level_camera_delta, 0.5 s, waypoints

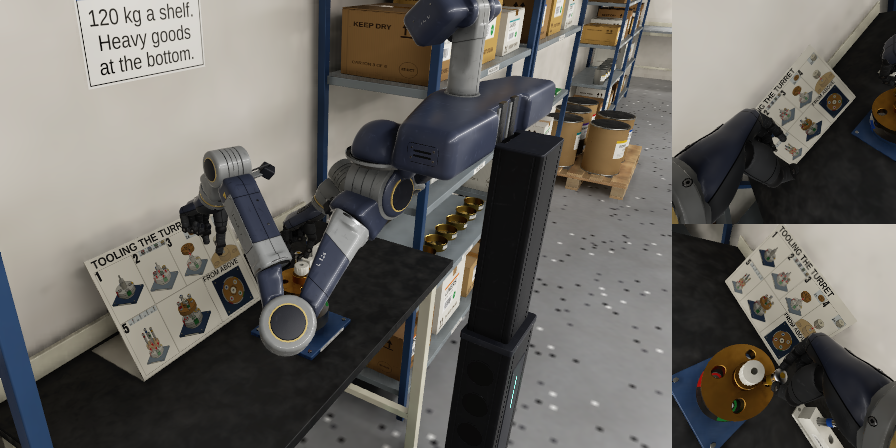R -78 689 1247, 0 100 -1, -100 0 9, 11, tips 16 29 125, 15 64 125, 6 45 62, -11 43 56, -22 42 51. L -244 551 1030, 0 100 0, 64 0 -77, 24, tips 15 -19 125, 15 -74 125, 6 -43 74, -10 -40 66, -21 -39 60. Base. Camera 892, 1 44 90, 100 -2 0

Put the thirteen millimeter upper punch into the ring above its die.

R500485515500500500515t500487500i500513500m500499505r500500503l501498504 L500500500500500500500t500501500i500500500m500500499r500500500l500500500 B500500500
